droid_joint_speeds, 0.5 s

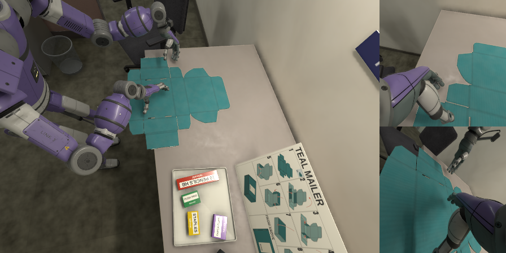R joints 54 33 -60 113 18 -65 9, 461 -39 23, 25 -20 -95, 62 78 0, 96, tips 15 -36 106, 21 130 107, 4 130 108, -13 131 104. L joints 56 13 2 79 24 -96 43, 569 210 59, -20 -60 -78, -73 -44 52, 68, tips 15 -5 125, 21 -88 126, 4 -88 125, -12 -89 122. Torso joints 455. Base. Camera 480 -537 810, 15 40 -91, 98 -16 9

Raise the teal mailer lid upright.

[-0.06, -0.05, -0.05, -0.16, -0.09, 0.15, -0.02, 0.00, 0.000, 0.000, 0.000, 0.000, 0.000, 0.000, 0.000, 0.000, 0.000, 0.000, 0.000, 0.000, 0.10, 0.00, 0.15, -0.29, 0.22, 0.12, 0.44, 0.30, 0.000, 0.000, 0.000, 0.000, 0.000, 0.000, 0.000, 0.000, 0.000, 0.000, 0.000, 0.000, 0.000, 0.000, 0.000, 0.000]
